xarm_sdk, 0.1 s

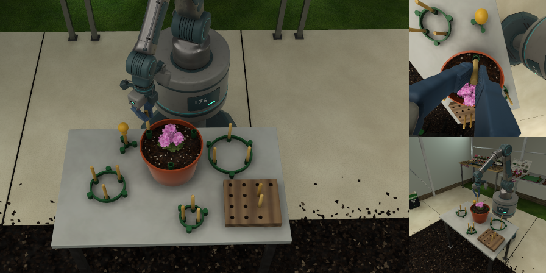R 317 -291 268, 0 1 -100, -50 87 1, 10. Base. Camera 1368 -579 1657, -52 25 -82, 41 91 2
arm.set_servo_cartesian([316.9, -290.9, 268.1, 179.7, 0.2, -150.3])
arm.set_gripper_position(97)
base.move(0.0, 0.0, 0.0)

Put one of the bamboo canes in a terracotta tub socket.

arm.set_servo_cartesian([316.9, -291.5, 265.0, 179.6, 0.1, -150.2])
arm.set_gripper_position(5)
base.move(-0.1, -0.2, 0.0)
